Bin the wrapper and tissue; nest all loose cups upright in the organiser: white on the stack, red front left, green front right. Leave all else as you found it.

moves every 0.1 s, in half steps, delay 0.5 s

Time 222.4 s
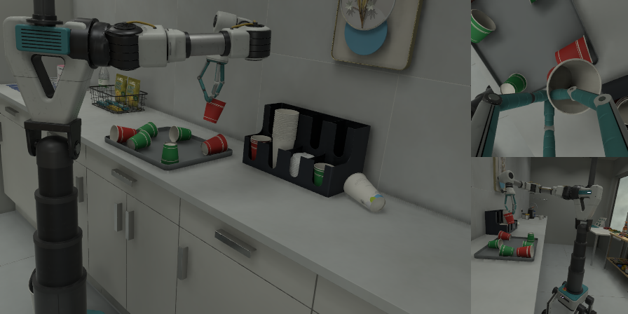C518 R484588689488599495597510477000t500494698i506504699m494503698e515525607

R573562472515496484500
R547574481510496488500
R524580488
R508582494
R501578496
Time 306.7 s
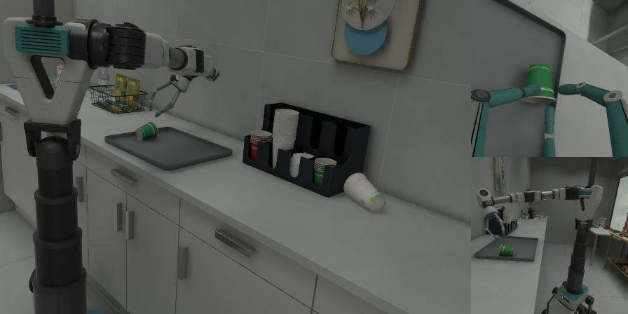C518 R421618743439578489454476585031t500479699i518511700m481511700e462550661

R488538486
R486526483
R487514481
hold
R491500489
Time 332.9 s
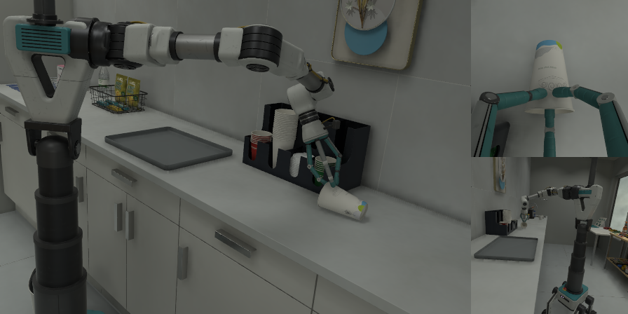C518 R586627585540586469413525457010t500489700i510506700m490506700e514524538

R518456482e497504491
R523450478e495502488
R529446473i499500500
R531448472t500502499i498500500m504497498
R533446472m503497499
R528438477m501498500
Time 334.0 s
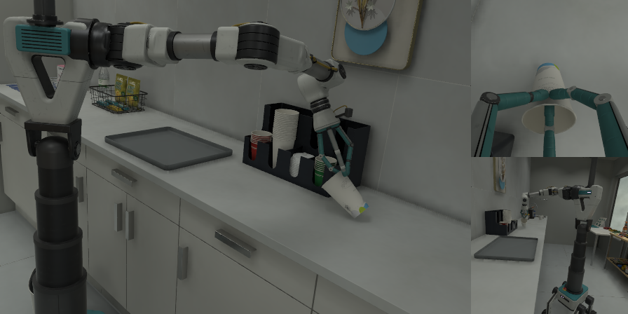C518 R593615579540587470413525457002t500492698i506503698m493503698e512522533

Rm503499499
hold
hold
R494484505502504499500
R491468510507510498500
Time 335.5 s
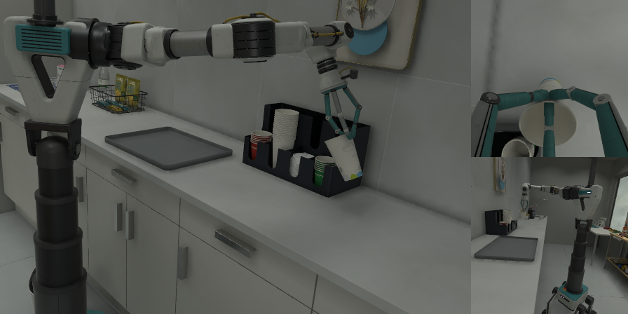C518 R592584584538589476408534480001t500492698i505502698m493503699e509518529

R447392578535550502500i495498498m505497498e492424541
R439422592534550504500t500503499e494438542
R430456610534550506500t500501500i497499499m503499499e503462547
R420478622534550506500e510482549
R413492631535550508500e520504552
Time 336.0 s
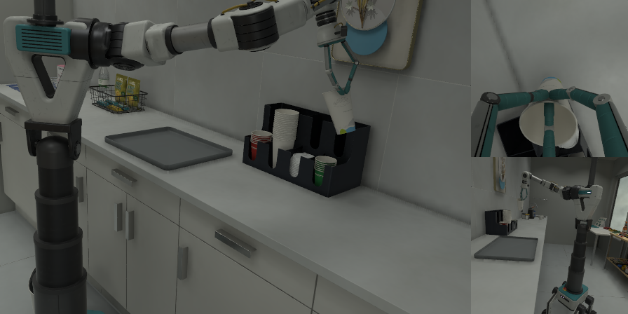C518 R584553595533594489409535523001t500493698i505502698m493503699e509509533

R410498634535550510500m504499499
R413504633534552512500
R414514629533552514500m504498499
R422532616531552515500
R430554602531548515500
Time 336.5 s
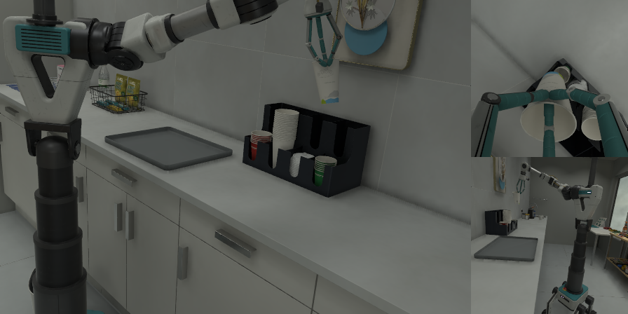C518 R572537615529596500424523561000t500493698i505502698m493503698e508495541

R445578580527542514500
R458592558522534511500
R473596534514524508500
R482596518
R489590507505506504500
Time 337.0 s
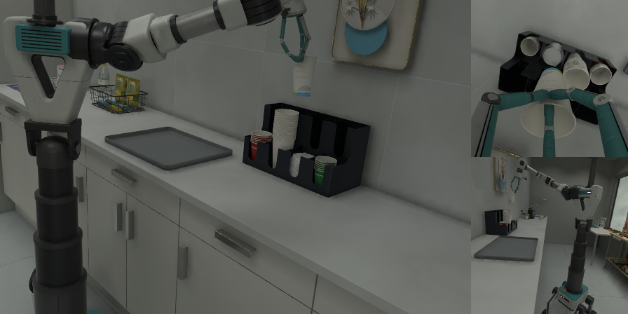C518 R554539643524596513450501587000t500493698i505502698m493503699e512497552

R494588500e505524489
R497586497
R497584497i498499499
R497580497
R496572499
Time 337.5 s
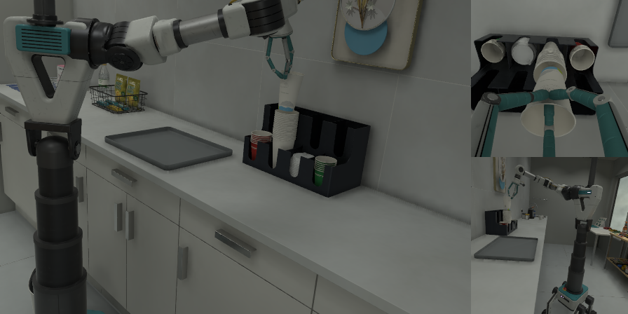C518 R547557656521596520472486595001t500493698i505502698m493503699e515504554

R496560499
R496546499
R497530497
R497518497i498499500m503499499
Rt500501500i499500500m501500500
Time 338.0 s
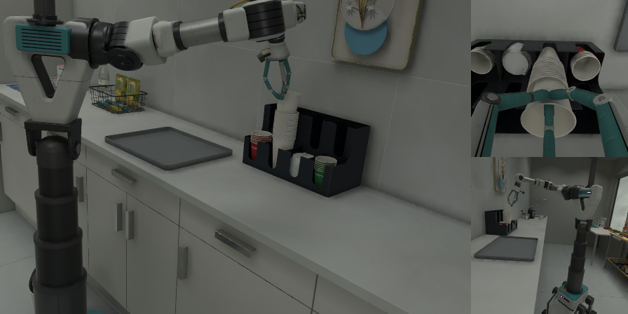C518 R546576656520596521473484595001t500493698i505502698m493503699e516507552

Rt500499500i501500500m499500500
R495498496t500498500i501501500m499500500
Rt500499500i500500499m501500500
R495498496m500500499
Rt500496500i503502500m497502500
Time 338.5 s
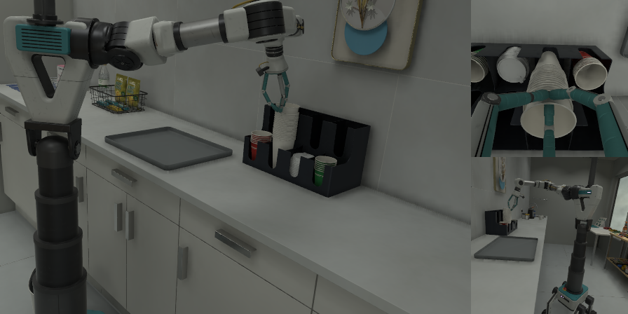C518 R546586656520596521473484595001t500493698i505502698m494503699e516508553

hold
Rt500496500
Rt500499500i502501500m498501500
hold
Rt500501500
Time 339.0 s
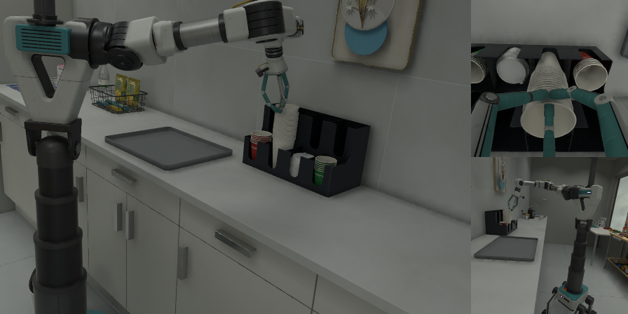C518 R546586656520596522473484595003t500492698i506503698m493504699e516508552

Rt500500501
hold
hold
hold
R496490499t500500499
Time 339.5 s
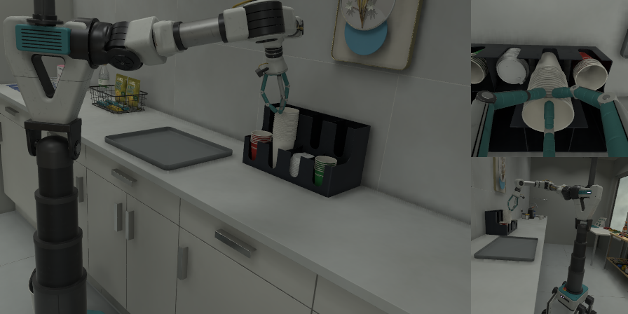C518 R546586656520596522473484595012t500488698i510505698m488506699e516508552

R495480496
R485466487
R472456475t500497500i503502500m497502500
R448446451t500491501i509506501m492505500e477474449
R423442429t500485501i514508501m488508500
R400442408t500483501i516509501m485509501
R388444394t500486500i513508500m488507500
R387452395
R397458405i503502500e441476405
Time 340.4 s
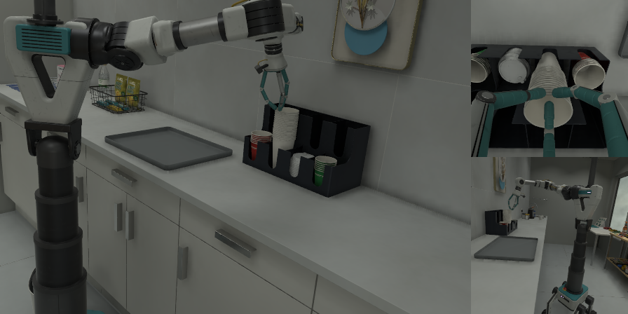C518 R544582655520596521473484595014t500486698i511506698m488506699e515506550

R420468426
R445478448
R469488472
hold
hold
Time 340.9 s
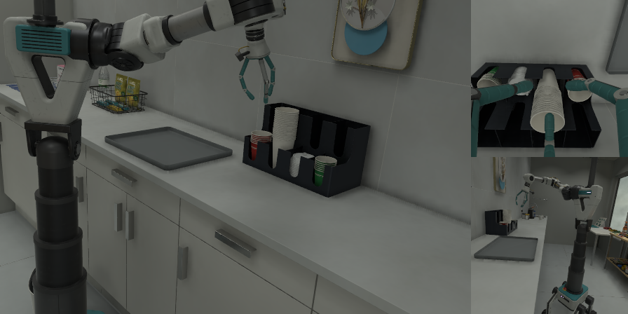C518 R526571637521595522473484595058t500465699i531518699m470517699e504496532

hold
hold
hold
hold
hold
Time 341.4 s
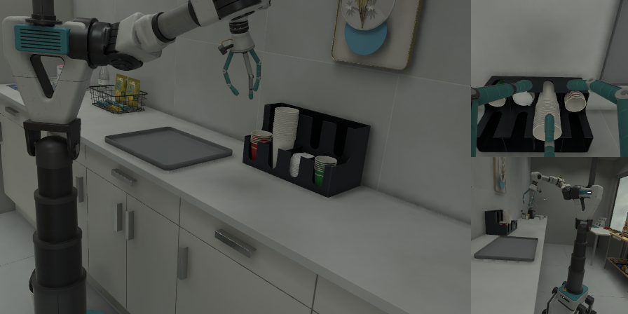C518 R515567627521595522473484595060t500464699i531518699m469518699e497494522

hold
hold
hold
hold
hold
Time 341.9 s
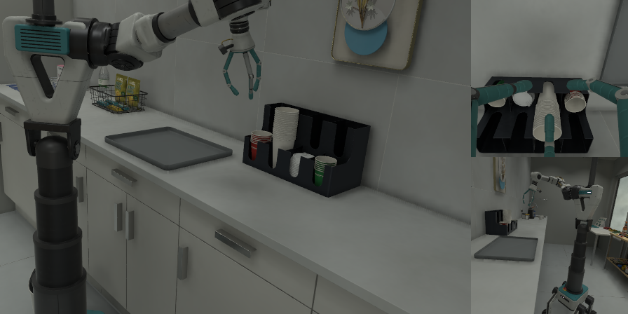C518 R515567627520596522473484595060t500464699i531518699m469518699e497494522

hold
hold
hold
hold
hold
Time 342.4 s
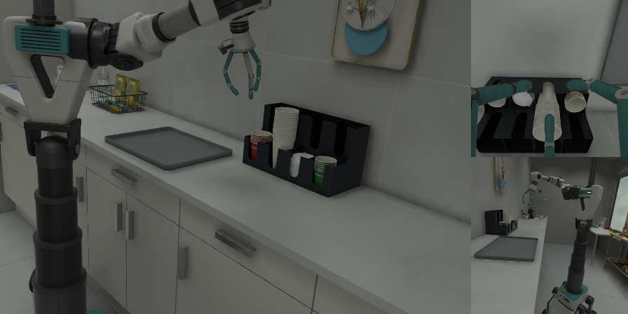C518 R515567627520596522473484595060t500464699i531518699m469518699e497494522

done
